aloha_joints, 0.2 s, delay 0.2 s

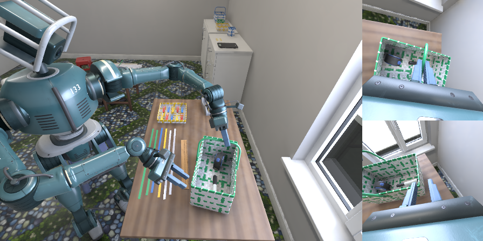R joints 79 -4 -90 78 -149 59 66, 555 195 189, 70 42 -58, 52 -86 0, 29. L joints 83 73 -78 90 -96 61 53, 563 435 218, 54 -10 -83, 47 -79 40, 7. Torso joints 344. Camera 821 -81 770, -56 54 -63, 69 72 1
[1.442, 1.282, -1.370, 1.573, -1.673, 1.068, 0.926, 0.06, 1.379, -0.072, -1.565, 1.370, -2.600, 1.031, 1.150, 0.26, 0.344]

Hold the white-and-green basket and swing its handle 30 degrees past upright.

[1.411, 1.421, -1.347, 1.579, -1.576, 1.060, 0.766, 0.00, 1.497, 0.033, -1.457, 1.569, -2.210, 1.326, 1.014, 0.26, 0.344]
